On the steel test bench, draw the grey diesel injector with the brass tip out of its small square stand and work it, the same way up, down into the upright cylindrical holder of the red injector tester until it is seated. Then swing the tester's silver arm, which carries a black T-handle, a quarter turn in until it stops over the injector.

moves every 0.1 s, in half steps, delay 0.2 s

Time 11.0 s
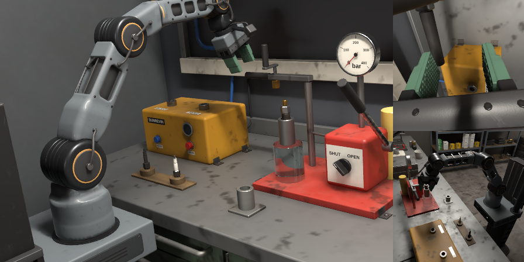C516 R529566637535593511435533431056e455533570

R511504525
hold
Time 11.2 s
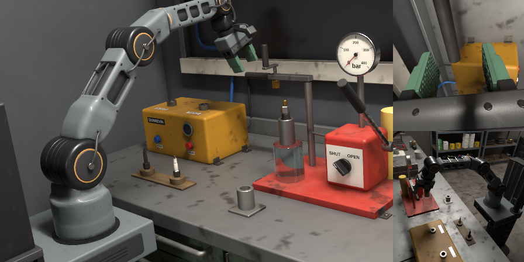C516 R531567643536592511433534434056e459539575

R500498500
hold
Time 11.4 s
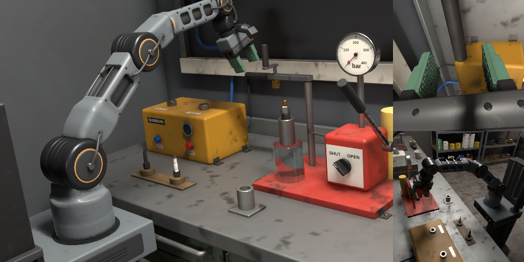C516 R532567644536592511433534434056e460540576

R503502500500500500477
R507516502
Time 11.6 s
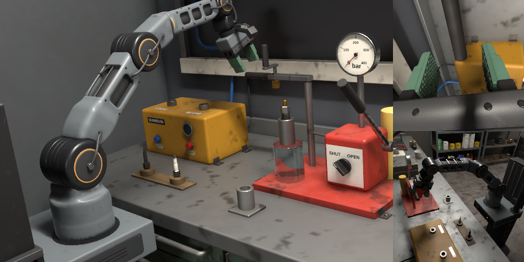C516 R532567644537592511433535434056e459540576

R513530502
R518546503
